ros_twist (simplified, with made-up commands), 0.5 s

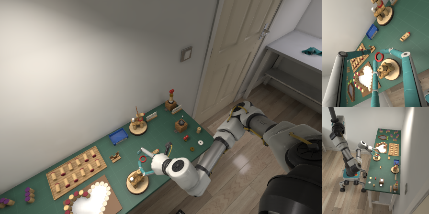R 472 -70 172, 75 6 -66, -66 -6 -75, 35, tips 0 -23 199, 21 12 200, -21 12 199. Base. Camera 163 111 940, 46 -46 -76, -70 -71 0

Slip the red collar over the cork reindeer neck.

twist: {linear: {x: -0.024, y: 0.059, z: -0.051}, angular: {x: 0.00, y: 0.00, z: 0.04}}
gripper: {position: 0.020}
thumb: {thumb_x: 0.000, thumb_y: 0.000, thumb_z: 0.000}
index: {index_x: 0.000, index_y: 0.000, index_z: 0.000}
middle: {middle_x: 0.000, middle_y: 0.000, middle_z: 0.000}
cmd_vel: {linear: {x: 0.000, y: 0.000}, angular: {z: 0.000}}
